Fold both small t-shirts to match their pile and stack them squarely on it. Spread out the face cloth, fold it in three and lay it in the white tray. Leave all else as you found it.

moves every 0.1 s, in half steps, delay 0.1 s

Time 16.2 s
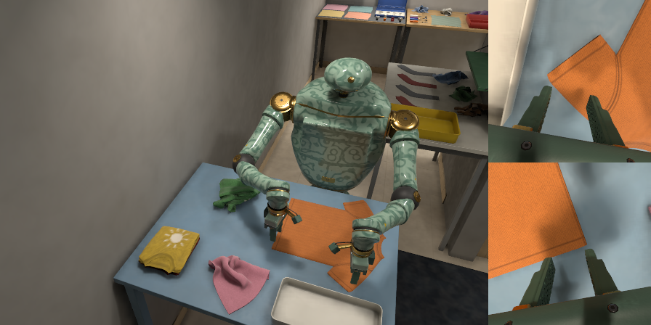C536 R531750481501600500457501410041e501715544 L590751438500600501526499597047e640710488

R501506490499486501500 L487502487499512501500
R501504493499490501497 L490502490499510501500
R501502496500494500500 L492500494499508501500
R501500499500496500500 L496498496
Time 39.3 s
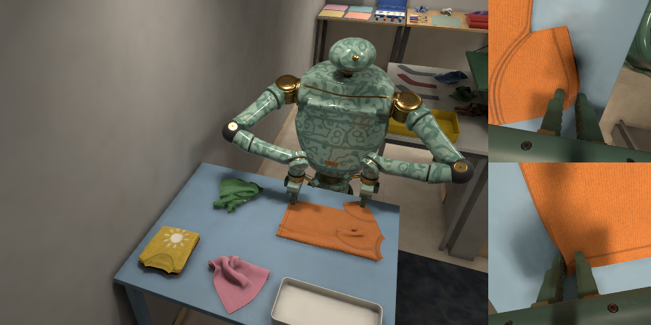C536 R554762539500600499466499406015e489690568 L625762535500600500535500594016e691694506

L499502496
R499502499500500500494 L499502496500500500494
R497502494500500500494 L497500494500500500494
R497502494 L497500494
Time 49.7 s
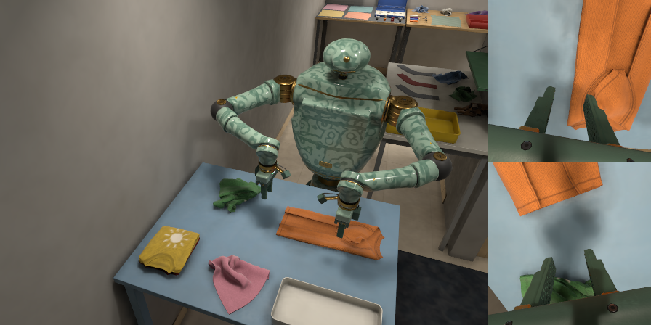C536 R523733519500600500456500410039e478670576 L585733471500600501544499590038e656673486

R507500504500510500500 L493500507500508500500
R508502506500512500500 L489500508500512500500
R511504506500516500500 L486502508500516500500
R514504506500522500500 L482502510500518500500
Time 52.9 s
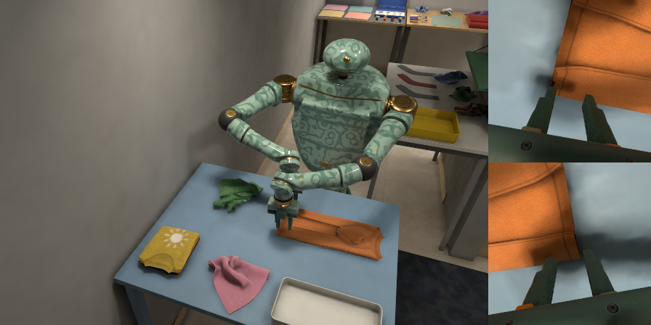C536 R548753527506600498406507533036e487676566 L537753495507600499594493468035e604690508

hold
hold
hold
hold
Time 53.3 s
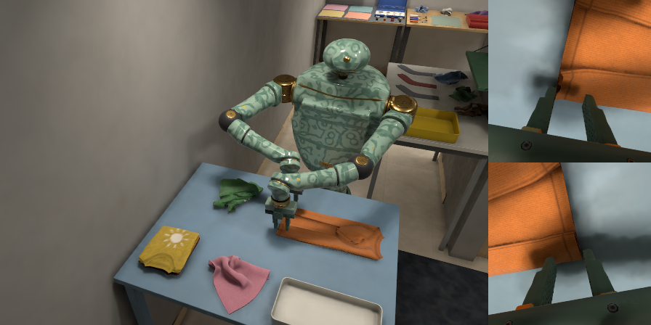C536 R548754527506600498406506535036e487676566 L536754495507600497593493465035e604691509

hold
L500498500
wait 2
R501502501 L500502500
R501506501 L500506500
R501510501 L499510501
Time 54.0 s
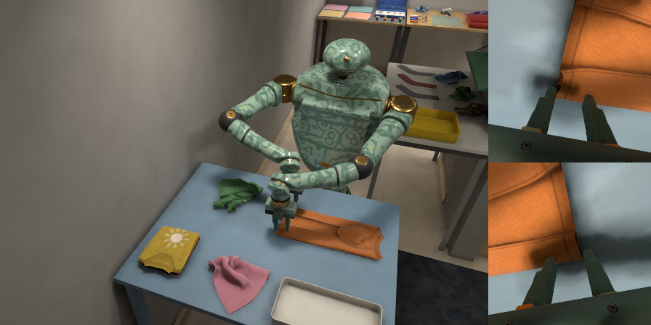C536 R548755527506600498406506534036e487676566 L536754495507600497594493465035e604691509

R503512503 L500512503
R503514503 L500514503
R503516500 L500516503
R503516500 L500516503
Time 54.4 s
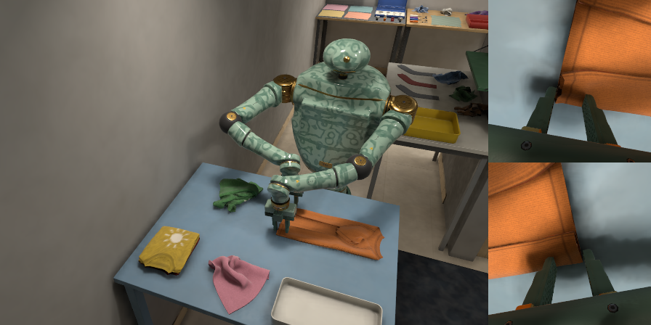C536 R548758528506600498406506534036e487678566 L536757495507600497594493465035e603692510

R501512501 L500512500
R500510503 L500510500
R501508501 L501508501
R500508500 L501506501
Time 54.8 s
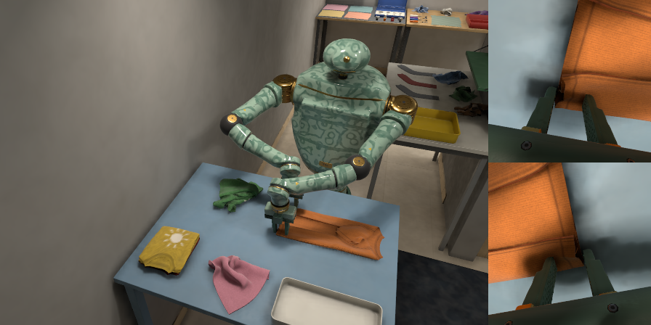C536 R549761528506600498406506534036e488680565 L536760495507600497594493465035e602693511

R500508500 L500506500
L500506500
R500504503
L500504500
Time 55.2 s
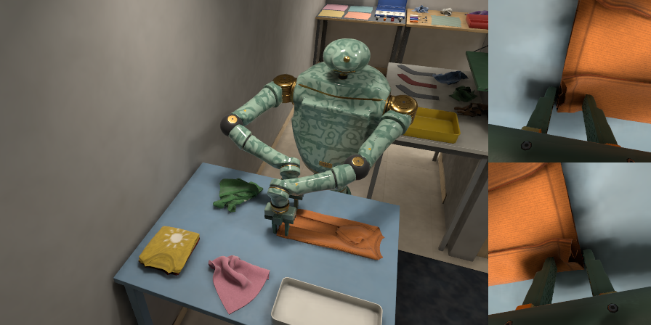C536 R549762528506600498406507534036e488681565 L536761495507600497593493465035e602694512

R500504500500500500500
L501502501
hold
hold
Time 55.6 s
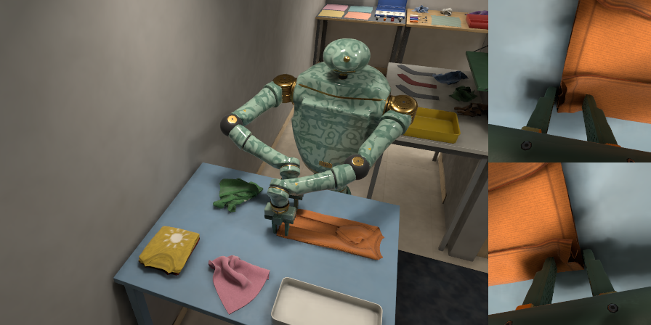C536 R549762528507600497406507534036e488681566 L536761496507600497593493465035e602694512

R501502501500500500496 L503502500503500500497
R503502500500500500492 L504502499503500500493
R503504500501500501500 L504502499
R503504500501500501496 L504504499500498500496
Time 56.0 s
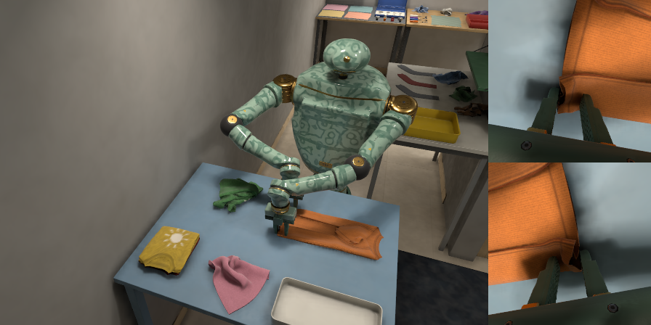C536 R549762527507600497406508534028e488681566 L536761495507600498593493465028e602694512

R504504499 L506504497
R504504499501500501496 L506502497500500500495
R506504500 L506504497
R504504499500500500496 L504504499500500500496
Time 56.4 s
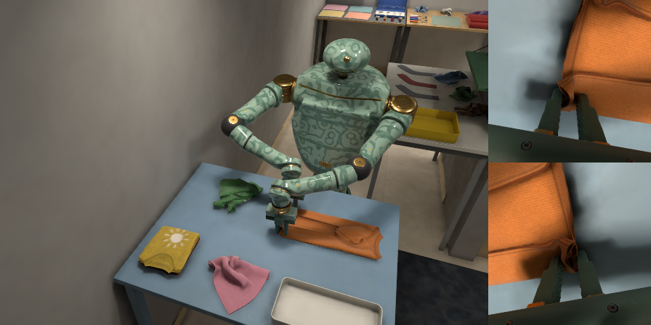C536 R550762527506600497406507534020e489681565 L537761495507600498594493466020e603694511

R506504500 L507504499
R506504500501500501496 L506504497500500500496
L506504497
R504504499501500499494 L506504497500500500494
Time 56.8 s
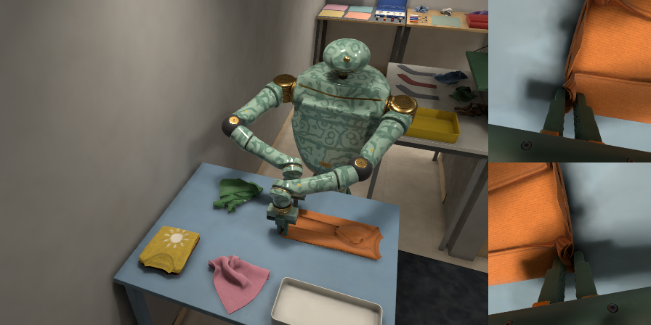C536 R551761527506600497406507534013e490681564 L538761495507600498594493465012e604694510

R506504500501500499494 L507504499500500500494
R506504500 L507506499
hold
hold
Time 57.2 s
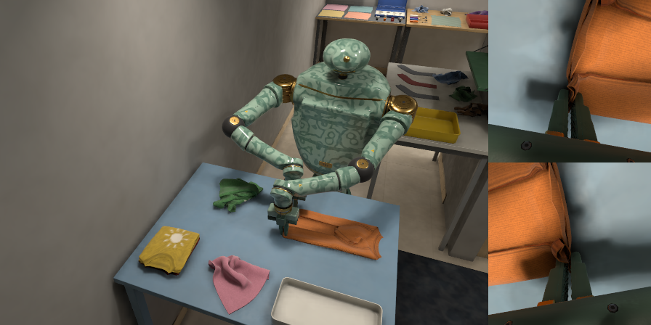C536 R552761527506600497406507534006e490681563 L539761495507600498594493465006e606695509

L501506499500500500490
hold
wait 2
R503502500 L503502500
R503496500 L504498499
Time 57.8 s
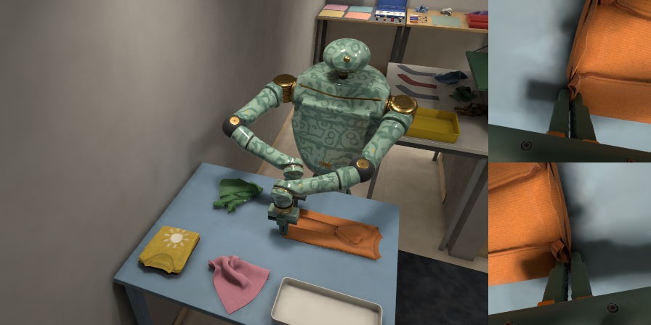C536 R552761527506600497406507534006e490682563 L539761494507600498593493465004e606695509

R506488500501500501490 L506490497501500501500
R508482500 L509482497
R511476497 L509476497500500503500
R510470496501500501500 L510470496
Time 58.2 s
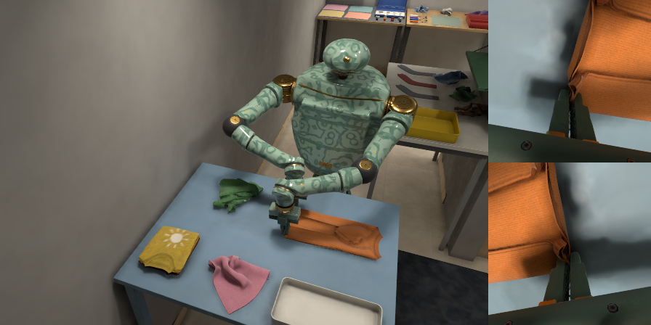C536 R553759526506600498406506534004e491679562 L540758494506600498594494465004e609694506

R510468496 L510468496501500501500
R513466496500500503500 L513468496501500501500
R514466497 L513468496501500501500
R516466496501500501500 L514466494501500501500
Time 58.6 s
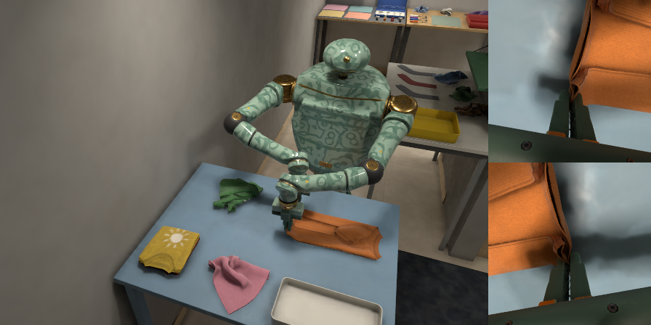C536 R555752525504600498406505534004e493675560 L542752493504600498594496465004e612692503

R517466494503500503500 L518464493
R523464492 L523464492501500501500
R530460490500500503500 L528460489
R534458489497500503500 L533456488501498501500e537472472
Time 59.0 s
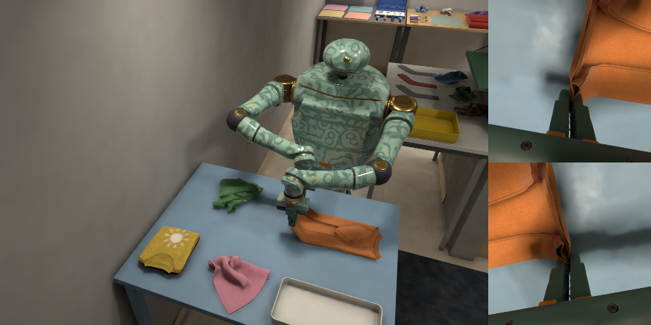C536 R559745524503600499406503534004e496669556 L546745492503600499594497465004e617688498

R537456486 L537456489501498501500e540470472
R538458485500500503500 L538458488501500501500
R538464485499500504500 L538464485501500501500
R538470488 L538470485501500501500
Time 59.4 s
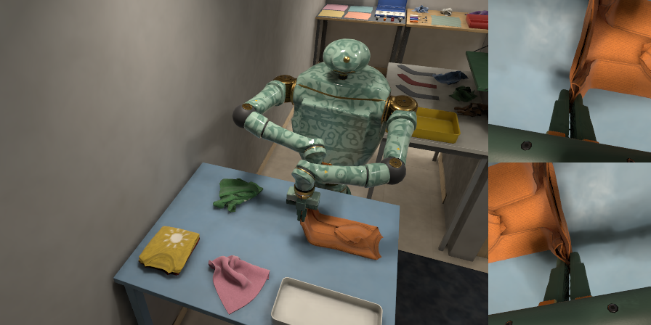C536 R567735521500600498406501534004e503662551 L554735489501600499594499465004e626683492

R537476489499500504500 L537474486501500504500
R537480486 L537480486501500504500
R541482485500500506500e543492481 L540482486503500503500
R541482485500500506500 L541482485503500503500
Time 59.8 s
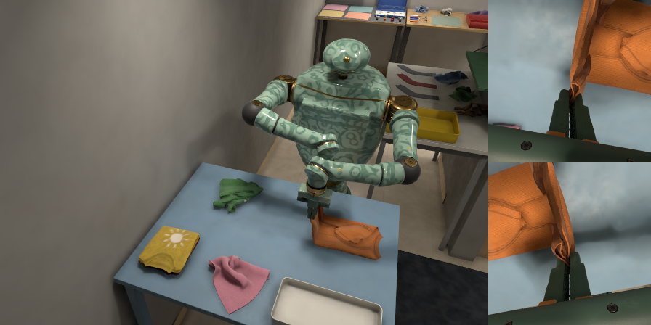C536 R575730518497600497406499534004e512657547 L562730486498600500594502465004e636680489

R540484486499500507500 L541484485503500506500
R538486488499500507500 L538486488503500506500
R535488488500500506500 L534488489501500504500
R528490489 L528490489501500504500
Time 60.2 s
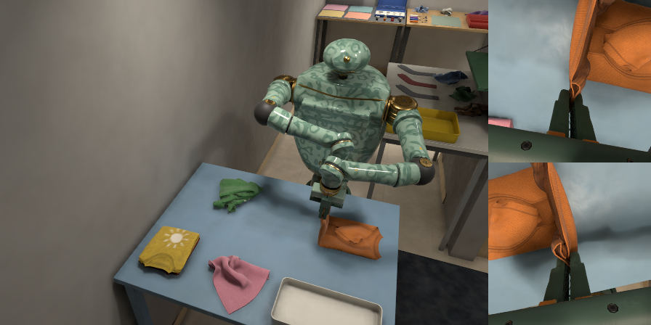C536 R584727515492600496406494534004e523654543 L571726482494600502594506465004e647679487

R520492492500500503500 L520494492
R513494496 L513496496501500501500
L507496499
L503498500
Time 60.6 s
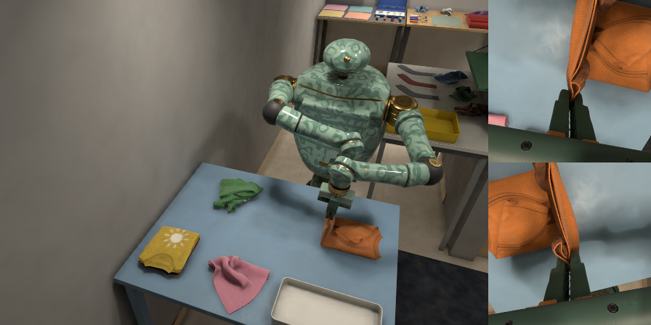C536 R589725513490599497406492534004e530653542 L576725481492600503593509465004e653679487

R501500501
hold
hold
hold
